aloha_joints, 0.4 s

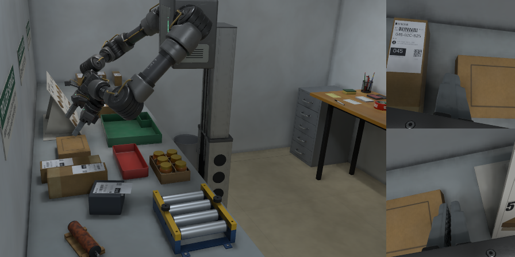R joints 50 34 -81 98 -41 -57 -69, 568 -183 952, 57 5 -82, 13 -99 3, 4. L joints 42 14 -67 94 -67 -78 -48, 525 65 955, 57 2 -82, -2 -100 -4, 0. Torso joints 946. Base. Camera 423 1663 1570, -24 -91 -35, -97 24 4
[0.730, 0.237, -1.175, 1.636, -1.168, -1.355, -0.842, 0.00, 0.881, 0.589, -1.408, 1.708, -0.709, -0.996, -1.201, 0.04, 0.946, 0.000, 0.000, 0.000]

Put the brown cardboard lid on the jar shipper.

[0.690, 0.155, -1.078, 1.529, -1.203, -1.464, -0.792, 0.00, 0.881, 0.584, -1.409, 1.706, -0.712, -1.000, -1.199, 0.00, 0.946, 0.000, 0.000, 0.000]
